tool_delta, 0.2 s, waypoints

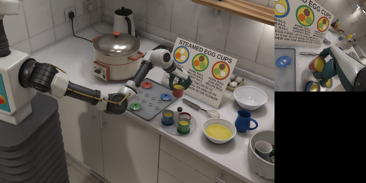R 214 1075 1511, -1 100 0, 98 1 22, 51, tips 15 12 124, 24 78 125, 6 79 125, -10 42 56, -22 42 51. Base. Camera 1236, 0 59 81, 100 0 0

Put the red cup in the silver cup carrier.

R442528520499500500485t501525496i499488498m500487496r500500500l501499501 B500501500
